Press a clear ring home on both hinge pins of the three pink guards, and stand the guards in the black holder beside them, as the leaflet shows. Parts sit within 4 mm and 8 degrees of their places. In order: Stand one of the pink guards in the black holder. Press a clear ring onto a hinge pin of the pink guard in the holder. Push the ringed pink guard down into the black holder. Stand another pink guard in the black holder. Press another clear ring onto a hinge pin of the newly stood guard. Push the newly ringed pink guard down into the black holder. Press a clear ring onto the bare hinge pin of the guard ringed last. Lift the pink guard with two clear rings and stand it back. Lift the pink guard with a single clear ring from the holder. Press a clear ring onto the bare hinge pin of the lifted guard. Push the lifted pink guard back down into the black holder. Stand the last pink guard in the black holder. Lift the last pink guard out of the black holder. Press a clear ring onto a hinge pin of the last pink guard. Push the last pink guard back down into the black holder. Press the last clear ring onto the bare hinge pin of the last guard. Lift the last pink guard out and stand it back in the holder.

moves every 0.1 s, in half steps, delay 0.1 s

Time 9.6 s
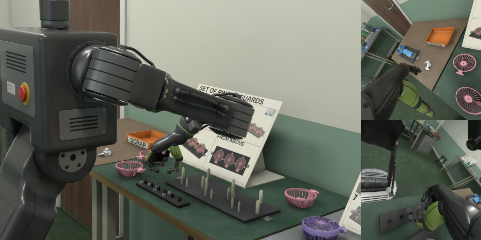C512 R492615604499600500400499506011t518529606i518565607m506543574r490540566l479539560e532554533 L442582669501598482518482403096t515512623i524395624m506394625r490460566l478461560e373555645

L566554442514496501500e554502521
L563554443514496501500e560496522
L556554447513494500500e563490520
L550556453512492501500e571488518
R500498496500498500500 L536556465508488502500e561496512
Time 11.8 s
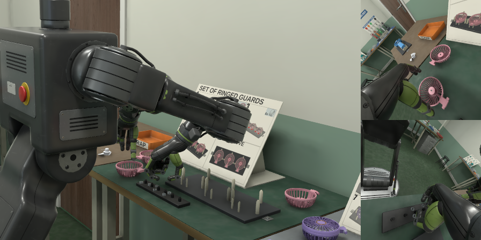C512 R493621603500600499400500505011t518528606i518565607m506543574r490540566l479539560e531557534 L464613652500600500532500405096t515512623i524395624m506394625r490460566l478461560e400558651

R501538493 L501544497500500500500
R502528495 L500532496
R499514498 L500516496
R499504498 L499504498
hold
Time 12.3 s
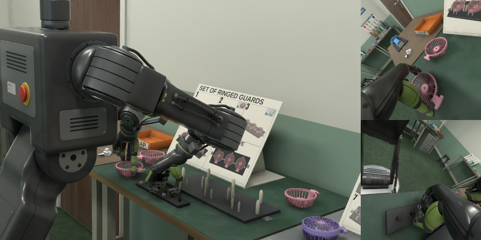C512 R493629603500600500400500506011t518528606i518565607m506543574r490540566l479539560e528562533 L465622652500600500533500405096t515512623i524395624m506394625r490460566l478461560e401563649

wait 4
R498496496
hold
hold
hold
R501500497 Lt500495501i500508501m500505500
R504504498
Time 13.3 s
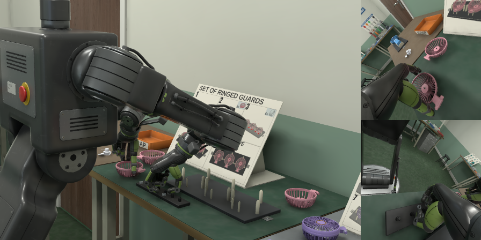C512 R493628603500600500400500506011t518528606i518565607m506543574r490540566l479539560e528562533 L465622652500600500533500405096t515512623i524395624m506394625r490460566l478461560e400563649

R502506499 Li500507501m500505500
R499504498 Lt500493500i500505500m500505500
R499504498 Li500505500m500505500
R501504497 Lt500494500m500505500
R500504496 Lt500500501i500499500m500505500
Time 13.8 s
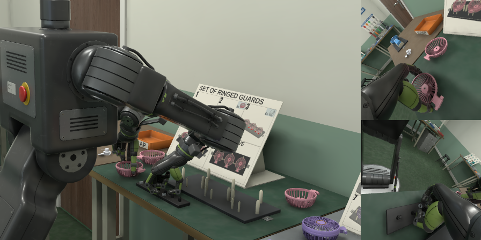C512 R494630603500600500400500506011t518528606i518565607m506543574r490540566l479539560e528562533 L465622652500600500533500405087t515505624i524404625m506402625r490460566l478461560e400563649

R499498498 Lt500494501i500503500m500501500
Lt501478501i499510501m500507500r500499498l501500498
Lt501464499i499517501m500514500r500500497l501500497
R500498496 Lt502458497i498521501m500519499r500500497
Lt502460497i498522501m500520499r500500497l501500497
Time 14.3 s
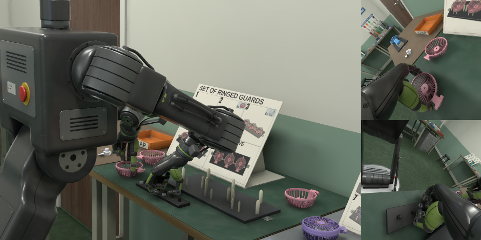C512 R494630603500600500400500506011t518528606i518565607m506543574r490540566l479539560e527562534 L465622652500600500533500405083t515502624i524404625m506403625r490460564l479461558e400563649

Lr500500497
Lr500500497l501500498
R499496498 Lr500500497l500500498
hold
R499494498 Lr500499497l500500498
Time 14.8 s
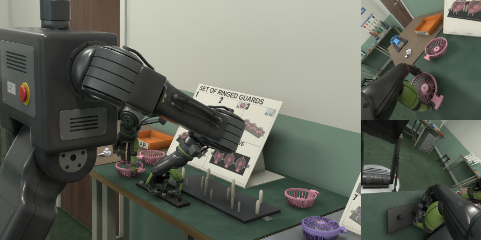C512 R494630603500600500400500506011t518528606i518565607m506543574r490540566l479539560e528562533 L465622652500600500533500405082t515501625i524404625m506404625r490460560l479461554e400563649

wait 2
Lr499499499l500499499
Rt500504500i500497500
Rt500505500i500496500
Ri500495500 Lr500499499l500499499
Ri501495500
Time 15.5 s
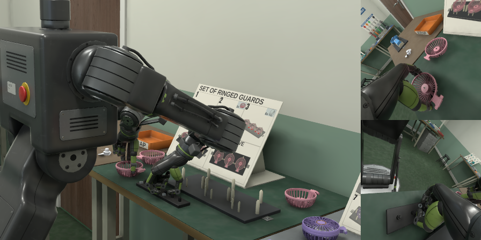C512 R494630603500600500400500506009t518530606i518564607m506543574r490540566l479539560e528562533 L465622652500600500533500405082t515501625i524404625m506404625r490459557l478460552e400563649

Ri501495500
Rt500501500i501495500 Lr500498499l500499499
Rt500502500i500495500
Rt500503500i500495500
Rt499500500i499500500
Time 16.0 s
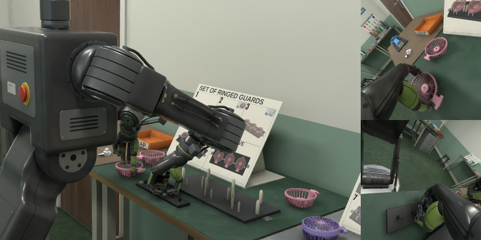C512 R494630603500600500400500506001t518534606i519557608m506543574r490540566l479539560e528562533 L465622652500600500533500405082t515501625i524404625m506404625r490457556l478458551e400563649

Rt500501499i500498499m500500499r500500499l500500499
Rt501503498i501497498m500500497r500500497l500500497
Rt501503498l501500497
Rt501504498i501496498m500500497r500500497
Rm500500497r500500497l501501498
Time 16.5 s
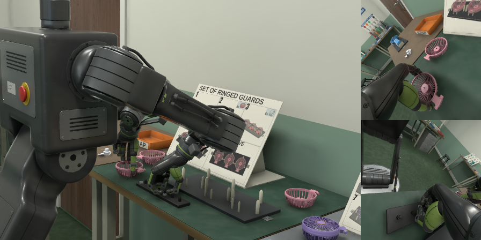C512 R494630603500600500400500506000t518535606i519556608m506543572r490540564l479539558e528562533 L465622652500600500533500405082t515501625i524404625m506404625r490457555l478458551e400563649

Rt500504499m500500497l500500498
Rm500500497r500501498l500500498
R498492496r500501498l500501498
R498482496
R501468497t500504498i500495498m500501499r499501498
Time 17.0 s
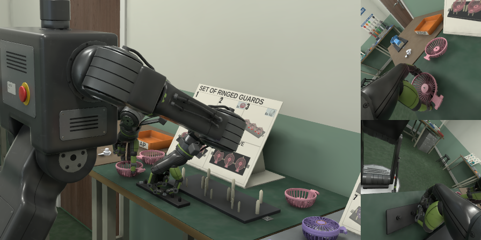C512 R493629603500600500400500506000t518535607i519555608m506543567r490541560l479540554e528562533 L465622652500600500533500405082t515501625i524404625m506404625r490457555l478458551e400563649

R501458497498502501500t500503498i500496498m500501498l500501499
R506450499495510503500t500502499i500497499m500501499
R513448500488522504500l500499500 L499496498
R524456498479540507500m500500501r500500501 L499476498
R531466499471554509500l501499501e515482490 L501448497
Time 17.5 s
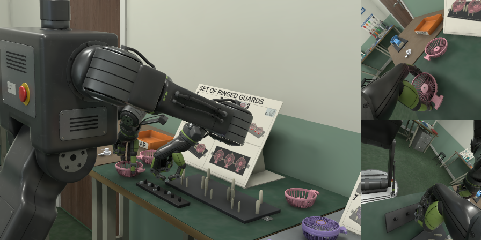C512 R495617603498600494402499518000t518534607i519555608m507544566r490542559l478541553e531558532 L465622652500600500533500405082t515501625i524404625m506404625r490457555l478458551e400563649

R536474499469562510500e516484487 L506428494502504499500
R536476499469564510500e517486484 L513420491502508499500
R539476497467564511500e516486483 L534428484504522498500
R538476495467564511500e516486480 L558446473507538496500t501461496
R538476495467564511500e517486477 L577458465511548494500
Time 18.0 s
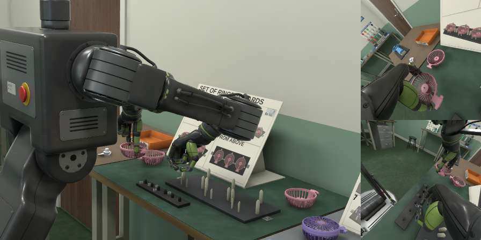C512 R505610602477593471428504569000t518534607i519555608m507544567r490542560l479540554e536553528 L470604650502600502521502402082t515501625i524404625m506404625r490457555l478458551e402557652

R538478495468564513500e517488477 L586468461510554493500
R538478495468564517500e516490471 L592472460511558492500
R537476493470564521500e517490473 L592470460511560492500
R539478493471562522500 L589472459511560492500
R539478493473562521500 L589472459511558492500e535482502
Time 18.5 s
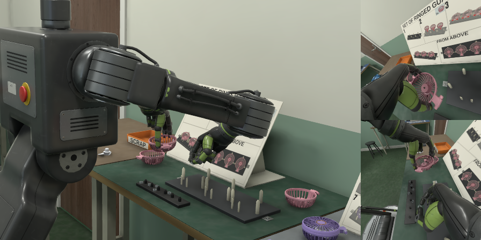C512 R514604602444577469476522595000t518534607i519555608m507544567r490542560l479540554e541550520 L494595640511599509470512405082t514501624i524404625m506404625r490457555l478458551e415555652

R536478492471564522500 L590472460511558492500
R535478490471564522500 L591470462510560490500
R535478490471562522500 L588472461510560490500
R535478488472562524500e516478462 L588472461511558492500
R533480489474562528500 L584474466510556493500
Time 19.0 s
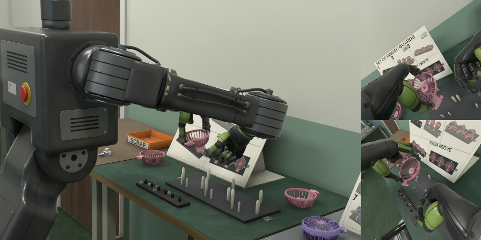C512 R523599601420558489520544588000t518534607i519555608m507544567r490542560l479540554e545547509 L517589631522597510430523433082t514501624i524404625m506404625r490457555l478458551e424551652

R533480489477562528500 L579474469507552492500e530478497
R530480488478562530500 L564478472507542492500
R529480487479562532500 L549482478505532493500
R527478488480562534500 L527488488502520495500
R527478490480562534500e507472467 L508494498501508497500
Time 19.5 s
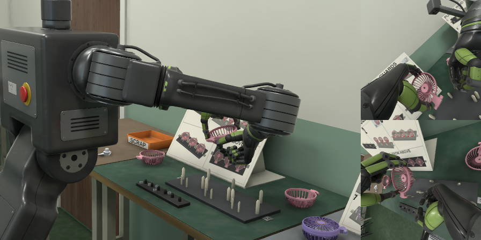C512 R533592599412534534547573550000t518534607i519555608m507544567r490542560l479540554e548542497 L538583622531595507409532472082t514501624i524404625m506404625r490457555l478458551e432546651

R525480491479562532500 L498498501
R521478493480560531500 Lt503462497i498523500
R508484502486548525500
R495492516492532518500
R481498528498512508500
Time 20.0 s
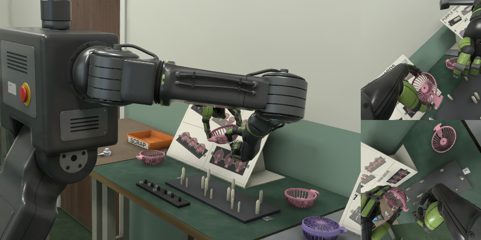C512 R539587600432520570541590514000t518534607i519555608m507544567r490542560l479540554e550534488 L538583622532595506409532474082t515501624i524405625m506404626r490457555l478458551e432546651

R472504533504498498500
R477504524
R489500508502498499500
hold
R498498496
